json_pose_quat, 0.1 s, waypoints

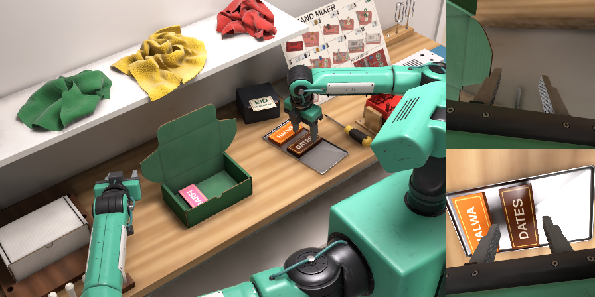R 648 -164 59, 3 -14 -99, -98 -22 0, 62. L 684 408 159, 83 -41 -37, 44 90 -1, 55. Base. Camera -438 685 1211, 67 -35 -66, -51 -86 -6
{"right": {"position": [0.648, -0.164, 0.059], "rotation": [0.044, 0.779, -0.623, 0.054], "gripper": 0.062}, "left": {"position": [0.684, 0.408, 0.159], "rotation": [0.544, 0.188, 0.807, -0.130], "gripper": 0.055}, "base": [0.000, 0.000, 0.000]}

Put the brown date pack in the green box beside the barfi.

{"right": {"position": [0.649, -0.165, 0.028], "rotation": [0.044, 0.780, -0.622, 0.054]}, "left": {"position": [0.685, 0.408, 0.159], "rotation": [0.544, 0.188, 0.808, -0.128]}, "base": [0.000, 0.000, 0.001]}
